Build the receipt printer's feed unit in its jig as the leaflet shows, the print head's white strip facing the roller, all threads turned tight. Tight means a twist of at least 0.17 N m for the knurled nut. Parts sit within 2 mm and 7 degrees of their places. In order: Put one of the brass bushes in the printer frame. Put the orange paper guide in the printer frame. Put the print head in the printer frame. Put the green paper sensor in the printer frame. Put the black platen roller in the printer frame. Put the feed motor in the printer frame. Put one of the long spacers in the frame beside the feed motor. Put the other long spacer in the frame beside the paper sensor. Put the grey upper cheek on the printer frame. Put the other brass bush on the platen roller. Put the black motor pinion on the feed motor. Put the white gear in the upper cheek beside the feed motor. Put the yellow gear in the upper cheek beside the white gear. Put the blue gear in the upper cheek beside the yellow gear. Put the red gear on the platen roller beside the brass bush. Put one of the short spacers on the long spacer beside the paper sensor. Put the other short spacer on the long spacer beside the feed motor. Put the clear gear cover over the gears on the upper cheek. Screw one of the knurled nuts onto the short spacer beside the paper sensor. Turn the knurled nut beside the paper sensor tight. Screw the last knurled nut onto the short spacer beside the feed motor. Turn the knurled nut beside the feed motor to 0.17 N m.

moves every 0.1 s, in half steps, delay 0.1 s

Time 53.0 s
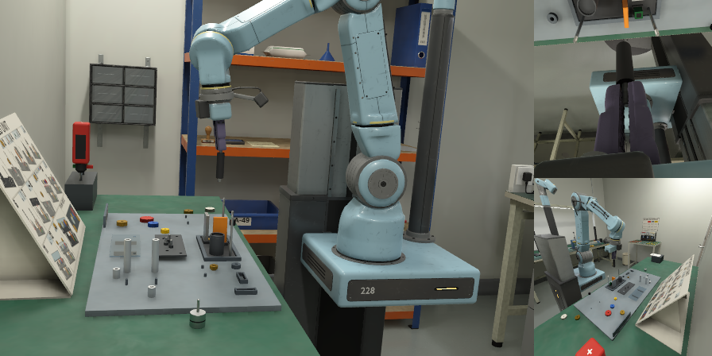C510 R478540552514599504469500595005e544452565

R489588525501514502500
R495600507
R498600501
R500580500
R502552499
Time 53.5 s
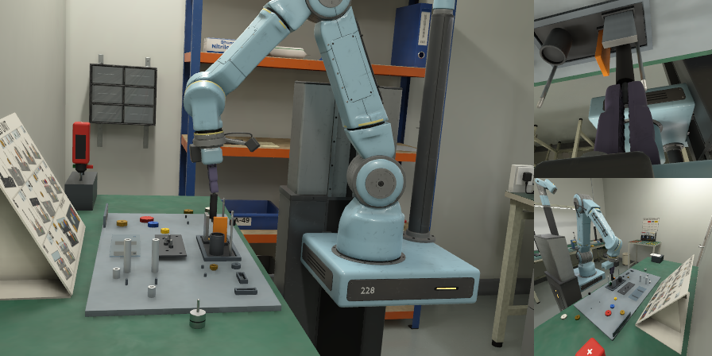C510 R476565557514599503478500598005e528456567

R503524500
R500508500
hold
hold
hold
R499504498
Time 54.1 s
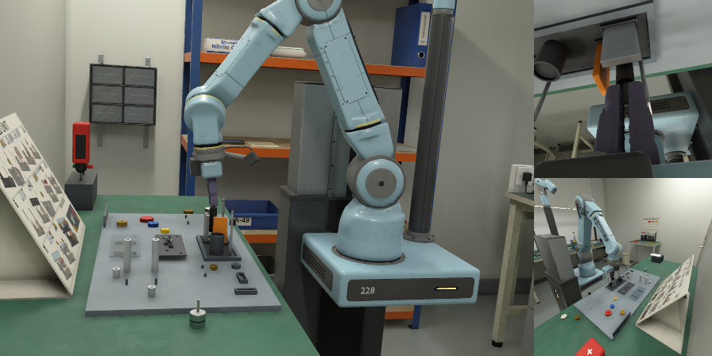C510 R476570557514599503478500598005e523459566

R496508498
R497510500
R498510501
R500510500
R500510500
